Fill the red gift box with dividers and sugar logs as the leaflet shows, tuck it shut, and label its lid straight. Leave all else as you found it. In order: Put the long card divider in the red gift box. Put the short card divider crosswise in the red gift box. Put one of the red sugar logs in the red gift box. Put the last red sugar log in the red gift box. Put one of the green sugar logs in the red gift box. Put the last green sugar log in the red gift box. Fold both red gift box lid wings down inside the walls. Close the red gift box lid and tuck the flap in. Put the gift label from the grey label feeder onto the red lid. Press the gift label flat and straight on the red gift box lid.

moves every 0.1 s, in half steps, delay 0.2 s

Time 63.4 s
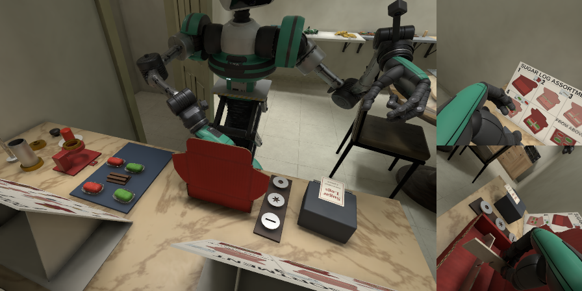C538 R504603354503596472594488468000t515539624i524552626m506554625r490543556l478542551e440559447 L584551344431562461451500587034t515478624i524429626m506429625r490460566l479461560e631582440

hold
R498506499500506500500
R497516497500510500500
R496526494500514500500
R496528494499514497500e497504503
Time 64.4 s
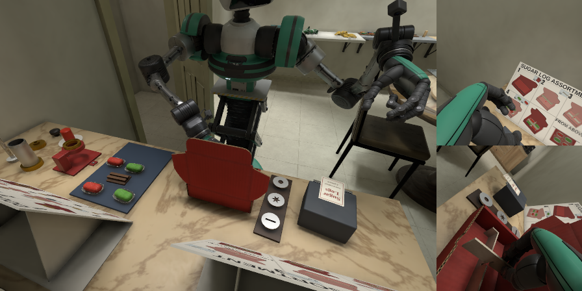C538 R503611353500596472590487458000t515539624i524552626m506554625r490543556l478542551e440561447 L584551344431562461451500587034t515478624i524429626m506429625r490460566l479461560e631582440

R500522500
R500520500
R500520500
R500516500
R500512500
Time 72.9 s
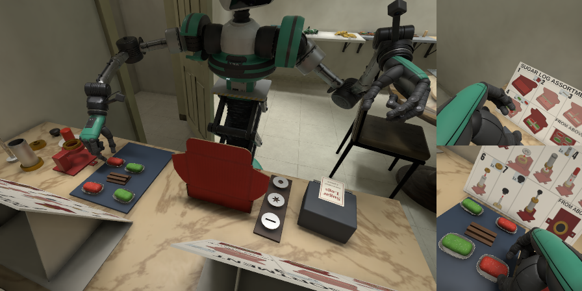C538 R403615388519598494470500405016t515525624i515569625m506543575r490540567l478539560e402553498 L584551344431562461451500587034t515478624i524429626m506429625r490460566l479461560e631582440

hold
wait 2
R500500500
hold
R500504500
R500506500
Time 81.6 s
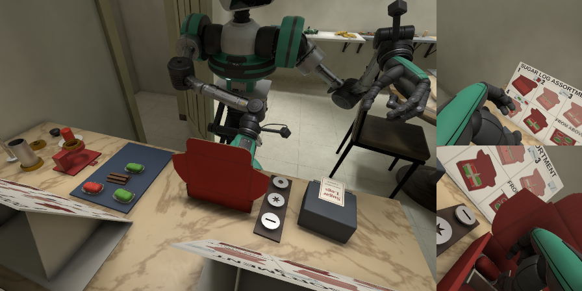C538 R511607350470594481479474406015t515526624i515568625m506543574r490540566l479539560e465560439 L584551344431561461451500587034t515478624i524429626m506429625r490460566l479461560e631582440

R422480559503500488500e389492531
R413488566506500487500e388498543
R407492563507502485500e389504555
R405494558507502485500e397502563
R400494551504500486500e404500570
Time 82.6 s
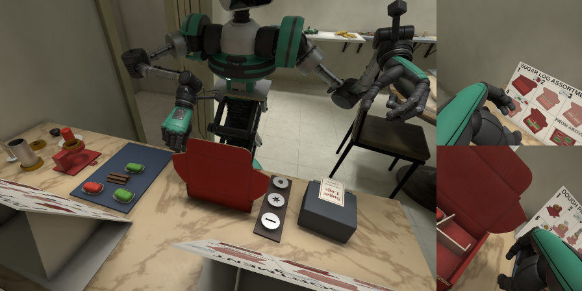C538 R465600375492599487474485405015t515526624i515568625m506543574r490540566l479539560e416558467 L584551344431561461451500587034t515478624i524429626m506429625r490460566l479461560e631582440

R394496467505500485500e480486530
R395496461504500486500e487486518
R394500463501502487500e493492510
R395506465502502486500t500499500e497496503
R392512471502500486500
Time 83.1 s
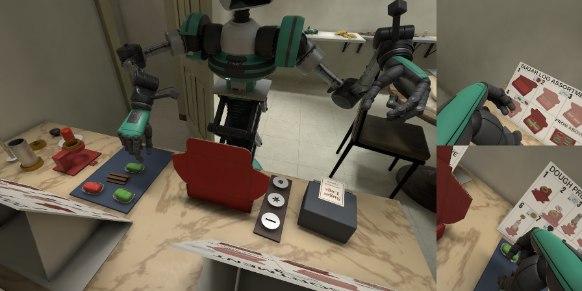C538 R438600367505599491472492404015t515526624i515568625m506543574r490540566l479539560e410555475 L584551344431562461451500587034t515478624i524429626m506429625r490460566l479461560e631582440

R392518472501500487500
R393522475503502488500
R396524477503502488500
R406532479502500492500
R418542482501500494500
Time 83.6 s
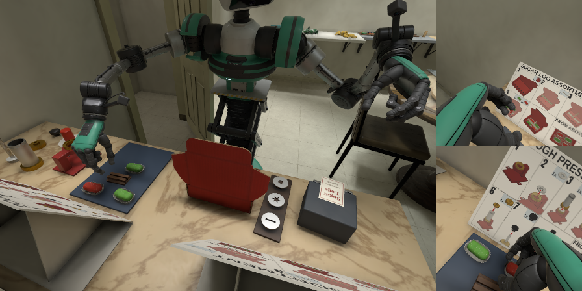C538 R410605360517598494471499404016t515525624i515568625m506543574r490540566l479539560e413557471 L584551344431562461451500587034t515478624i524429626m506429625r490460566l479461560e631582440

R444540488
R468530494
R486516496
hold
hold
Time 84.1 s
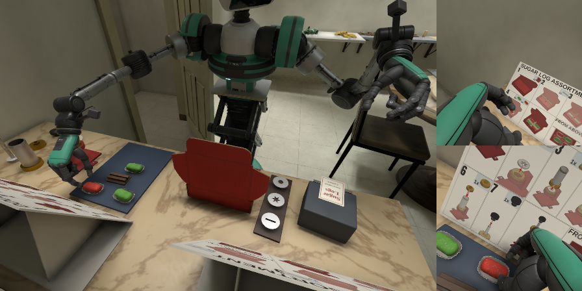C538 R397613357521598494471500404016t515525624i515568625m506543574r490540566l479539560e419559463 L584551344431562461451500587034t515478624i524429626m506429625r490460566l479461560e631582440

hold
R501512503
R502522505
R502526505
R501520503
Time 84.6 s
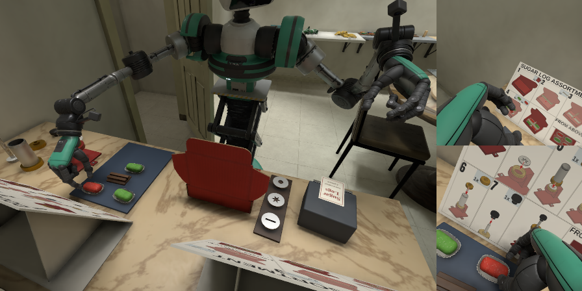C538 R397616358520598494471500404016t515525624i515568625m506543574r490540566l479539560e419560464 L584551344431562461451500587034t515478624i524429626m506429625r490460566l479461560e631582440

R502512501
hold
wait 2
R500502500
R500504500
R500508500
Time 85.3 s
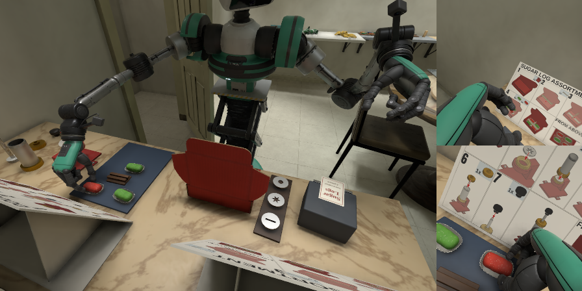C538 R397618358520598494471500404016t515525624i515568625m506543574r490540566l479539560e420562464 L584551344431562461451500587034t515478624i524429626m506429625r490460566l479461560e631582440

R500508500
R500498500
Ri499501500
R500500500
Ri500501500
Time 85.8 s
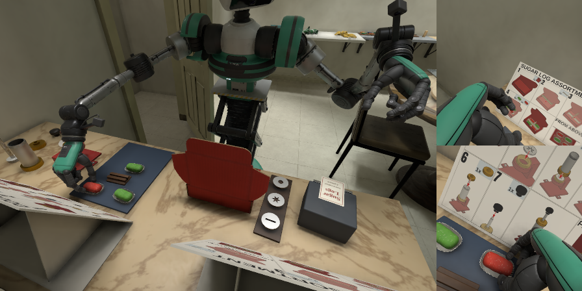C538 R397619358520598494471500404016t515525624i515568625m506543574r490540566l479539560e420562463 L584551344431561461451500587034t515478624i524429626m506429625r490460566l479461560e631582440

hold
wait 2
Rt501503500i500498500
R500502500t501506500i500495500
Rt500505500
Rt500502500i500495500
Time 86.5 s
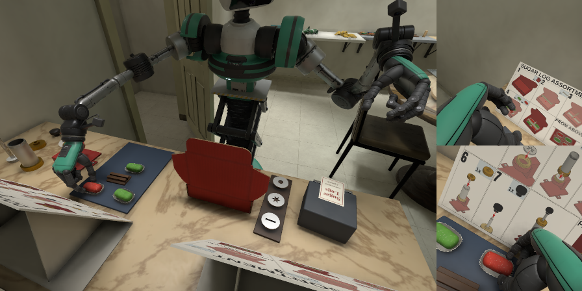C538 R397619358520598494471500404014t515526624i515568625m506543574r490540566l479539560e420562463 L584551344431562461451500587034t515478624i524429626m506429625r490460566l479461560e631582440

Rt500502499i500497499
Rt501506498i501493498m500500499r500500499l500500499
Rt501511497i502489497m500500497r500500497l500500497
Rt501513497i502488497
Rm500500497r500500497l501500497
Rm500500497r500500497
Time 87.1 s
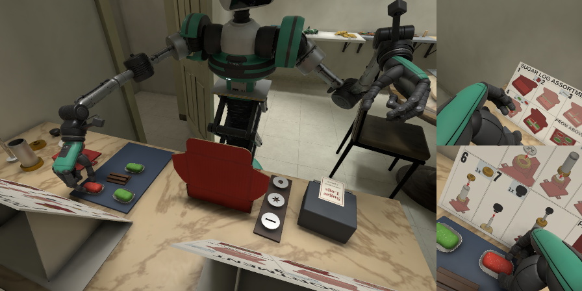C538 R397619358520598494471500404011t515528624i516566626m506543572r490540564l479539558e420562463 L584551344431562461451500587034t515478624i524429626m506429625r490460566l479461560e631582440

Rm500500497r500500497l501501498
Rm500500497r500500497l500500498
hold
R502500501m500500497r500501497l500500498
R502492501
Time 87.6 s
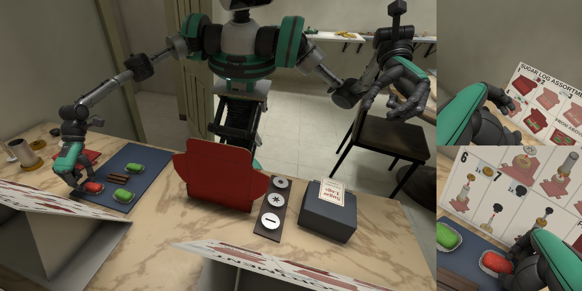C538 R397619358520598494471500404011t515529624i516566626m507544567r491540559l479539554e420562463 L584551344431561461451500587034t515478624i524429626m506429625r490460566l479461560e631582440

R502482501t501510497i501489497m500500497l500501498
R504464502t500506498i500493498m500501498r499501499
R512452503t500505499i500494499m500501500l500501500
R534450507502500505500m500500502r500501501l500501501
R558456513503500508500i501494498
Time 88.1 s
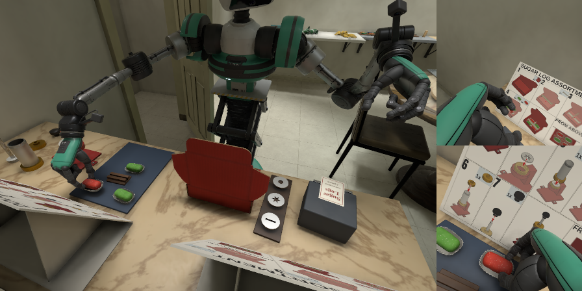C538 R398613358520598494471500404011t515529624i515566626m507544564r490542557l479541552e418560466 L584551344431562461451500587034t515478624i524429626m506429625r490460566l479461560e631582440

R582464518504500511500t500507499i501492498r500500501
R598468521506500511500t500508498i501491498m500501500
R607470520505500513500t501510497i501490497m500501498r499501499l500500499e488482512
R608472523505500513500t501510497i502489497r500501498e495482502
R607478527505502513500t501511497i502488496e501486494
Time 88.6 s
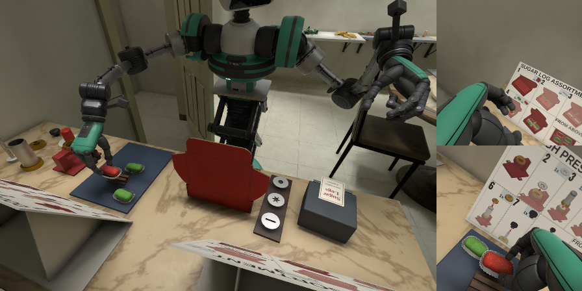C538 R420603363510599497471500404011t515529624i515566626m507545565r490542558l478541552e412556472 L584551344431562461451500587034t515478624i524429626m506429625r490460566l479461560e631582440

R606482529506502511500m500500499
R604492537506500511500l500501499
R603500540505500513500i502488497
R603504538507500514500
R604506532507500514500
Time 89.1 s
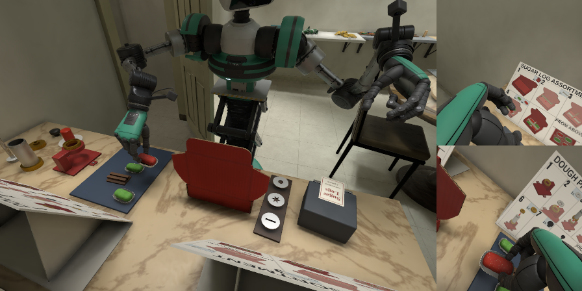C538 R446600372498600500469500405012t515529624i515566625m507545563r490543556l478542551e413555470 L584551344431562461451500587034t515478624i524429626m506429625r490460566l479461560e631582440

R606504518505502513500e543496445
R610504504505502513500e559494433
R612502492507500514500e575496427
R610502485505500513500t501510497i501489497e586498427
R604506479505502513500t501506498i501493498e593498432
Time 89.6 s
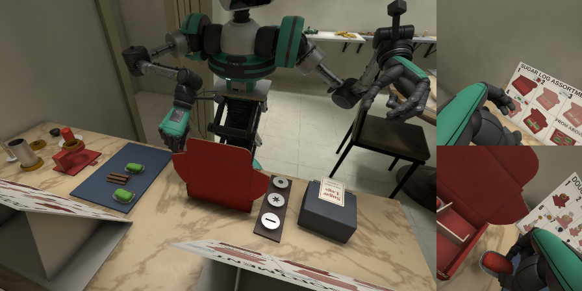C538 R474601376485599505468500405012t515529624i515566626m507545563r490543556l478542551e426554455 L584551344432562461451500587034t515478624i524429626m506429625r490460566l479461560e631582440

R594508477503502512500t501505499i501494499m500500502r500500501l501499501e594498444
R571506480502500510500r500499502l501499502
R546504486502500505500m500499503l501499502
R520504494
Rr500500501
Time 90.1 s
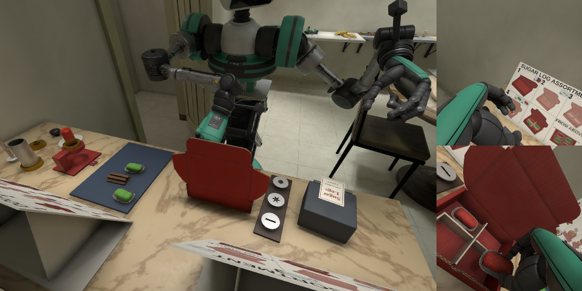C538 R495603371476597509467501406012t515529624i516566626m507544565r490542558l478541553e447554443 L584551344431562461451500587034t515478624i524429626m506429625r490460566l479461560e631582440

R498500499l500500501
hold
R500500500
R500510500
R501520498497502501500
R501532498
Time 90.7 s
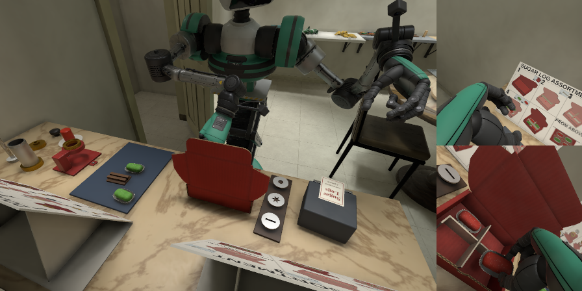C538 R496603370476597509467501406011t515529624i516566626m507544566r490542559l478541554e448555442 L584551344431561461451500587034t515478624i524429626m506429625r490460566l479461560e631582440

R500538500500502500500
R500538500500502500500
R500534500
R500528500
R500520500m500500501
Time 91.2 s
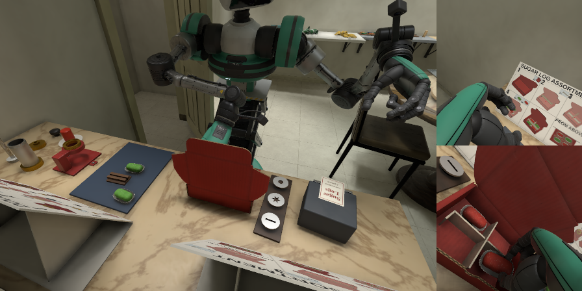C538 R496612370476597509465500406011t515529624i516566626m507544566r490542559l478541554e449559443 L584551344431562461451500587034t515478624i524429626m506429625r490460566l479461560e631582440

R502510501t500503500i500496499m500500502r500499502l500499501
Rt500499500i500500499m500498504r500498503l500500503
Rt500497500i500502500m500498504r500499503l501499505
Rt500497500i500503500m500499504
Rt500497500r500500502
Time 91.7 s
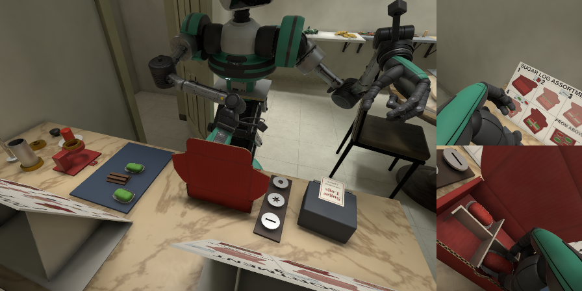C538 R496616370476597509465500406012t515528625i515566625m507542569r490540561l478540556e450561443 L584551344431562461451500587034t515478624i524429626m506429625r490460566l479461560e631582440

Rr500500502
Rt500498500m499501501r500500502l500499501
Rr500500502
Rm500501501
Rm500501501
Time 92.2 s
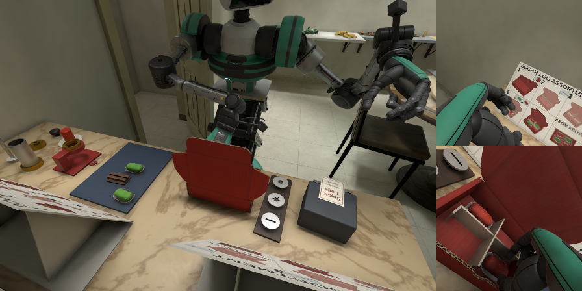C538 R496616370476597509465500406015t515525624i515569626m507542572r490540564l479539559e450560443 L584551344431562461451500587034t515478624i524429626m506429625r490460566l479461560e631582440

R499498502m500501501
R499490502m500501501
R498476499e495484496
R495456498e488474497
R486444498499500497500t500501500e479474502
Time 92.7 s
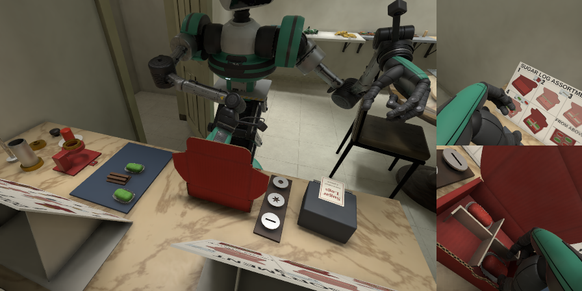C538 R496615370476597508465500406017t515524624i515569626m506543574r490540566l479539560e449559443 L584551344431562461451500587034t515478624i524429626m506429625r490460566l479461560e631582440

R463444499497498492500e458478514
R439454503497498488500e434484529
R416470516497498483500e412494548
R404484527496496480500e400504564
R397492532494496480500e400506580
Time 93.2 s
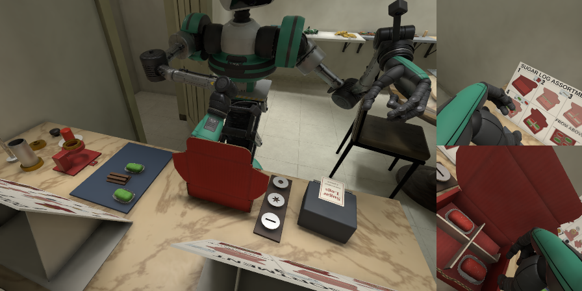C538 R487602370482598506467500406016t515525624i515569626m506544574r490540566l479539560e436554448 L584551344431561461451500587034t515478624i524429626m506429625r490460566l479461560e631582440

R398498535494498480500e407508587
R396500530494498480500e422506590
R395508522496496480500e435506589
R391508512493496481500e448502584
R391514507494496480500e458502578
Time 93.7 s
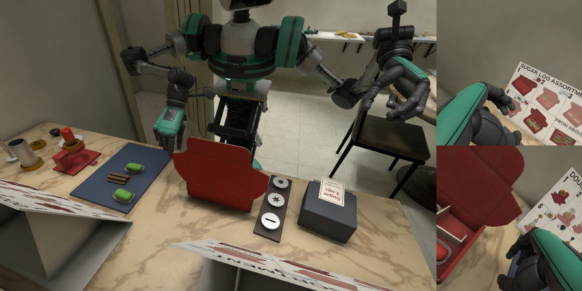C538 R461601377500600500469500405016t515525624i515569626m506544574r490540566l479539560e413556471 L584551344431561461451500587034t515478624i524429626m506429625r490460566l479461560e631582440

R393518504494498480500
R395522503495498482500
R406530503495498487500
R419536505495498491500
R444536503498500495500
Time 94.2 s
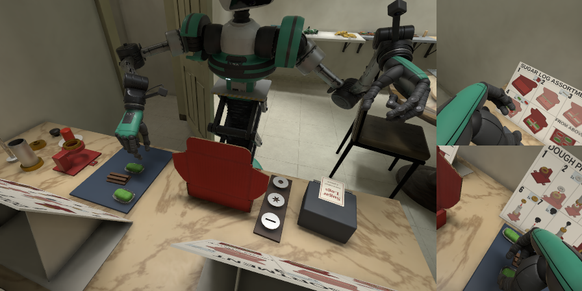C538 R433606379517599495473500404016t515525624i515569626m506544574r490540566l479539560e405557487 L584551344431561461451500587034t515478624i524429626m506429625r490460566l479461560e631582440

R469528501
R487514500
hold
hold
hold
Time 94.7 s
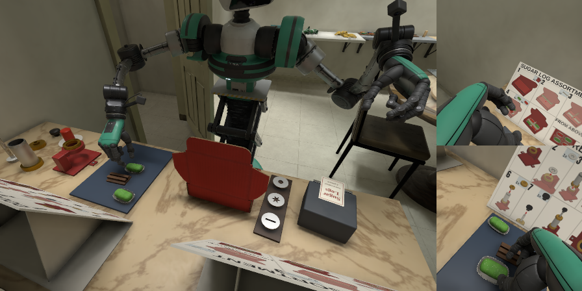C538 R423613379520598494473500404016t515525624i515569626m506544574r490540566l479539560e405559489 L584551344431562461451500587034t515478624i524429626m506429625r490460566l479461560e631582440

R502512501
R503522503
R501526503
R500520500
R500512500
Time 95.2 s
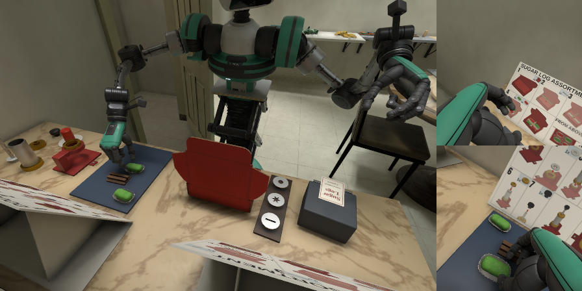C538 R423616379520598494473500404016t515525624i515569626m506544574r490540566l479539560e405560490 L584551344431562461451500587034t515478624i524429626m506429625r490460566l479461560e631582440

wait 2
R502500501
hold
R500504500
R500508500
R500510500
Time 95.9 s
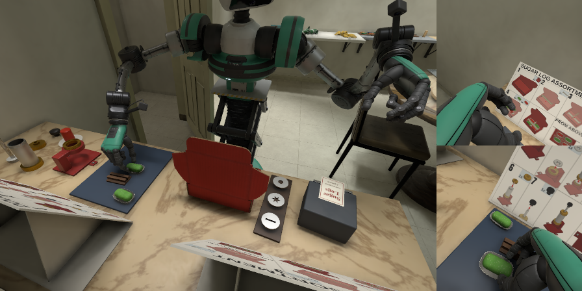C538 R423618379520598494473500404016t515525624i515569626m506544574r490540566l479539560e405561489 L584551344431562461451500587034t515478624i524429626m506429625r490460566l479461560e631582440

R500508500
R500500500
hold
Rt500499500
hold
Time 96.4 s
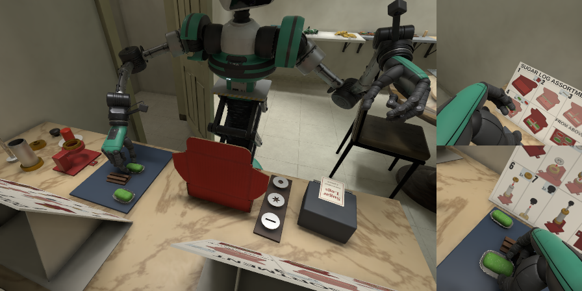C538 R423619379520598494473500404016t515525624i515569626m506544574r490540566l479539560e406561489 L584551344431561461451500587034t515478624i524429626m506429625r490460566l479461560e631582440

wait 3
Rt500502500i500497500
Rt500504500i500494500
hold
R500502500t500505500i500494500
Rt500499500i500493500
Rt500504499i500495499
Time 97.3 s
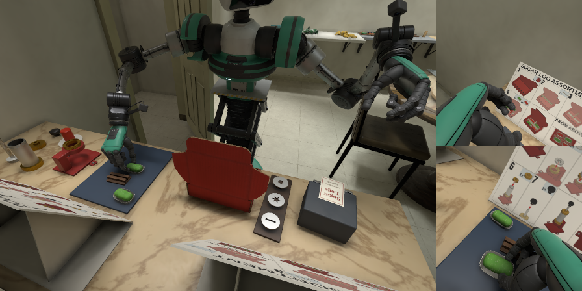C538 R423619379520598494473499404012t515527625i515565626m506544574r490540566l479539560e406561489 L584551344431561461451500587034t515478624i524429626m506429625r490460566l479461560e631582440

Rt501509498i501492497m500500498r500500498l500501498
Rt501515497i502489496m500500497r500500497l501500497
Rt501513497i502488496m500500497l501500497
Rm500500497r500500497l501500497
Rm500500497r500500497
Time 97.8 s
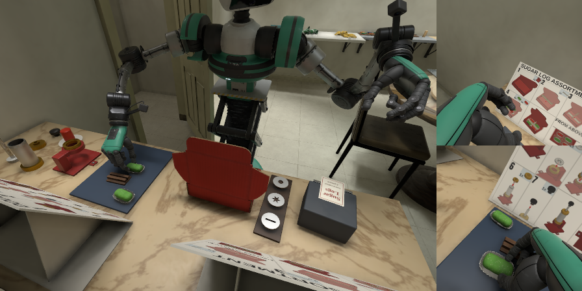C538 R423619379520598494473500404012t515527625i515564626m506544571r490540563l479539557e406561489 L584551344431561461451500587034t515478624i524429626m506429625r490460566l479461560e631582440

Rm500500497l500500498
Rm500500497r500500497l500500498
R499500502
R499494502m500500497r499501497l500501498
R500484500t501511497i502490497m500500497
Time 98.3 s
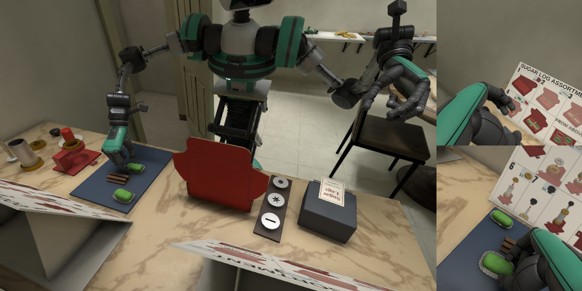C538 R423619379520598494473500404012t515527625i515564626m507544567r491540559l479539554e406561489 L584551344431561461451500587034t515478624i524429626m506429625r490460566l479461560e631582440

R503466499t501507498i501493498m500500497
R511454501499500502500t500506498i500494498m500500499r500502500l500501500
R531452499498500505500t500505499i500494498m500500501r500501501
R553458495498500510500m500500502l500500501
R579466496497498516500m500500502r500500501
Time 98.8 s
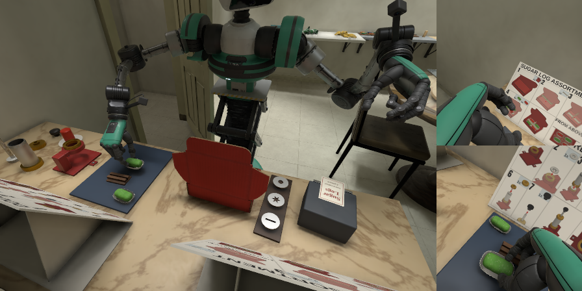C538 R426611379518598493473498404012t515527624i515564626m507544564r490542557l478541552e405559490 L584551344431562461451500587034t515478624i524429626m506429625r490460566l479461560e631582440

R597472496495498520500t500507498i501493498
R605476495495500520500t500508498i501492498e517500453
R604476493495500520500t501509498i502490498m500500499r500501499l501501499
R604480488495498520500t501510498i502489497m500501498r500501498
R605484482495498520500t501512497i502488496l500501498
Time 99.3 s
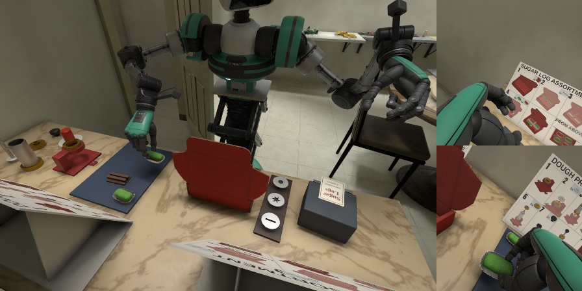C538 R449603378502599489474490404012t515527624i515564626m507544566r490542558l478541553e409559480 L584551344431562461451500587034t515478624i524429626m506429625r490460566l479461560e631582440

R604492475494500522500t501510498i501489497m500501498
R601496467494500522500t501512497i501488496e567502416
R598500459494500522500t501508498i501492498e576498416
R594502453493498519500t500507499i501493498e584498422
R587508450493498519500t500508498i501492498m500499501l501500501e587500430
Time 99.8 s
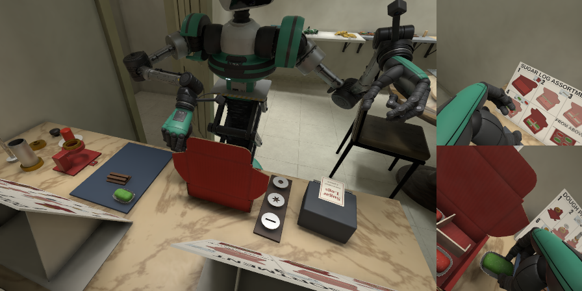C538 R476601370483597485477481405013t515527624i515564626m507545563r490543556l478542551e424560458 L584551344432562461451500587034t515478624i524429626m506429625r490460566l479461560e631582440

R575506451494500517500t501509498i502490497
R555506461496500514500t501511498i502489497l501500500
R536504475496500509500t501512497i502488496m500501499l500500499
R514502489
R503500497t501511497i501489497
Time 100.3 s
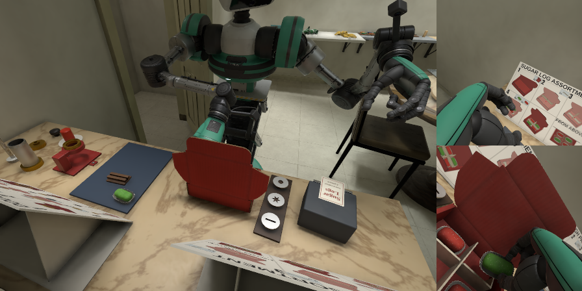C538 R493603359470593481481474405012t515527625i516564626m507545564r490543557l479542551e444561445 L584551344431562461451500587034t515478624i524429626m506429625r490460566l479461560e631582440

R500498500500498500500t501507498i501493498
R500500500t501506499i501494499m500499502r500500501l500500501
Rt500505499m500499503r500499502l501499502
hold
R497508497m500500502l501499502
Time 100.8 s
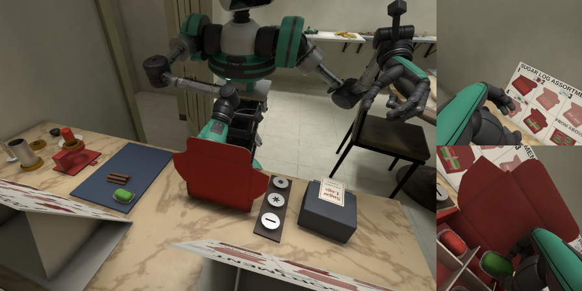C538 R493603359470593480481474405012t515527624i515564626m507544564r490542557l478541552e444561445 L584551344431562461451500587034t515478624i524429626m506429625r490460566l479461560e631582440

R497520492
R498530490
R497536492
R497538497
R498536499e504510502
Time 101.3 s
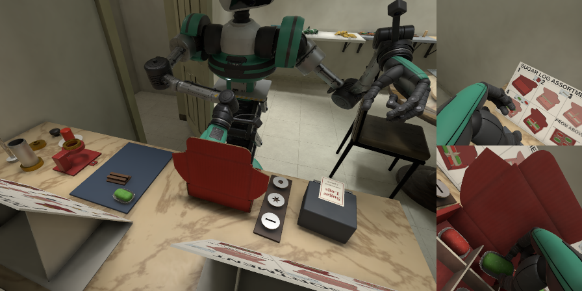C538 R493609357470593481481474405012t515527624i515564626m507544566r490542559l479540554e446563445 L584551344431562461451500587034t515478624i524429626m506429625r490460566l479461560e631582440

R500526500
R500518500r500500501
R500510500t500504499i500496498m499500502r500500502l500500501
R500504500t500501500i500501499m499501504r500499505l500500502
Rt500498500i500504500m500499506r500499505l501498503
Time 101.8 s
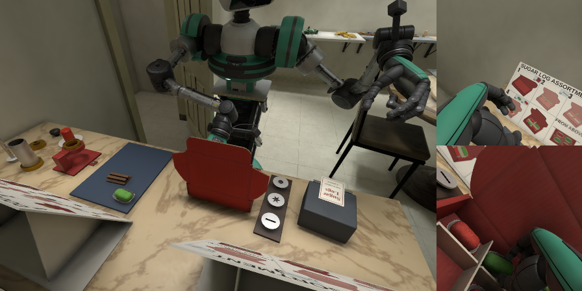C538 R492615357470593481481474405012t515527624i515564626m507544567r490542560l479540554e447565445 L584551344431562461451500587034t515478624i524429626m506429625r490460566l479461560e631582440

Rm500499505r500499505l501498503
Rm500499504r500500502l500499503
Rr500500502
hold
Rl500500501
hold
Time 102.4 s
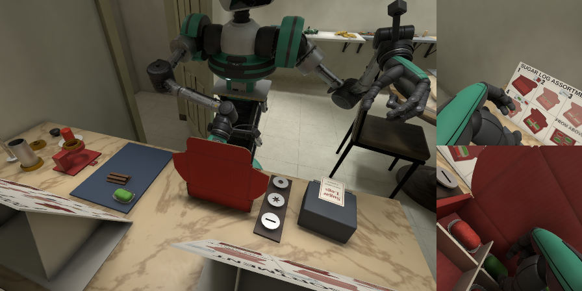C538 R492615356470593480481474405016t515525624i515569626m506543574r490540566l479539559e447565445 L584551344431562461451500587034t515478624i524429626m506429625r490460566l479461560e631582440

hold
R501488503
R500474504
R499456511501500498500
R496446523502500496500
R486448544502502492500
R469460563501504487500e438486531
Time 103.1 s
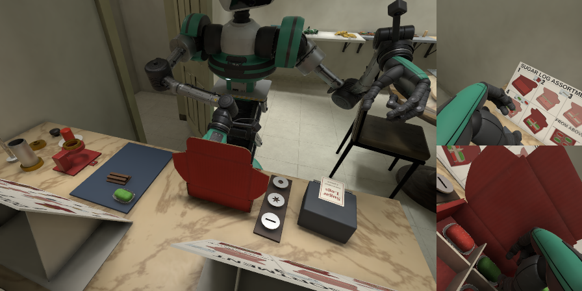C538 R492607359471594481481475405016t515525624i515569626m506543574r490540567l479539559e444563446 L584551344431561461451500587034t515478624i524429626m506429625r490460566l479461560e631582440

R445476567503506484500
R424484560507506481500
R407494550507508479500
R397494538505508480500e420494578
R393496523505506480500e430488576
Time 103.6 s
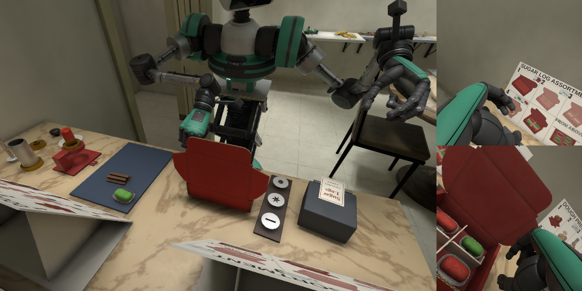C538 R477601374484597484473480406016t515525624i515569626m506543574r490540567l479539559e424562459 L584551344431561461451500587034t515478624i524429626m506429625r490460566l479461560e631582440

R393494504505506480500e448488566
R394496482505506480500e464490550
R394494467505508480500
R398498458505508480500
R402502449502506481500
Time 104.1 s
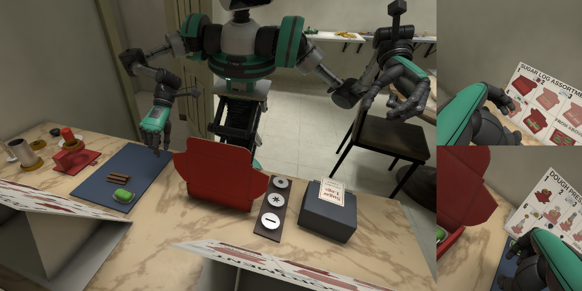C538 R450600374501599489465490407016t515525624i515569626m506543574r490540567l479539559e411559474 L584551344431561461451500587034t515478624i524429626m506429625r490460566l479461560e631582440

R416516439502506481500
R429530430503506484500
R442544430501506487500
R455552435500504491500e540510450
R469546453500502496500
